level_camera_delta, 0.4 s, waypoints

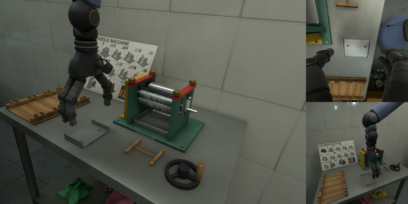R -175 281 531, 0 100 -1, -51 -1 -86, 129, tips 0 -77 176, 15 75 178, -15 75 178. Camera 1193, 4 42 91, 100 -8 0

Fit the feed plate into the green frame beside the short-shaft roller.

R501587502501499501501t500500500i500500500m500500500
